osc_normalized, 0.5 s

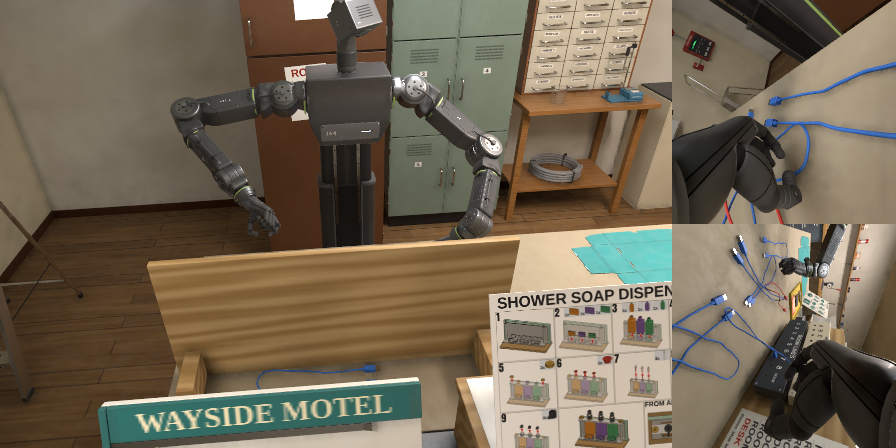R 469 -288 212, 73 -7 -68, 10 100 0, 16, tips 14 19 91, 14 59 92, 5 37 62, -8 33 55, -18 32 50. L 422 240 22, 26 -22 -94, 66 75 0, 8, tips 14 -25 91, 15 -55 91, 6 -36 62, -8 -34 55, -18 -33 50. Base. Camera 1678 -137 1019, -84 4 -54, 7 100 -4

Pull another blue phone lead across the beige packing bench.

[0.000, 0.000, 0.000, 0.000, 0.000, 0.000, 0.60, 0.000, 0.000, 0.000, 0.000, 0.000, 0.000, 0.000, 0.000, 0.000, 0.000, 0.000, 0.000, 0.000, 0.000, 0.000, 0.001, -0.001, -0.104, -0.003, 0.004, 0.013, 0.90, 0.000, 0.000, 0.004, 0.003, 0.004, 0.000, 0.000, -0.006, 0.006, 0.000, 0.006, 0.003, -0.002, 0.000, 0.010, 0.000, 0.000, 0.000]
